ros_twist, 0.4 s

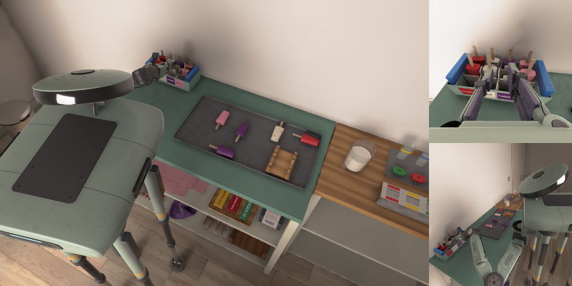R 800 42 135, 90 -11 -42, -12 -99 1, 28. Base. Camera -385 -463 1124, 60 12 -79, 22 -98 2

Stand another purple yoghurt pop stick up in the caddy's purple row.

twist: {linear: {x: -0.199, y: -0.168, z: -0.020}, angular: {x: -0.03, y: 0.86, z: 0.59}}
gripper: {position: 0.028}
cmd_vel: {linear: {x: 0.000, y: 0.000}, angular: {z: 0.000}}
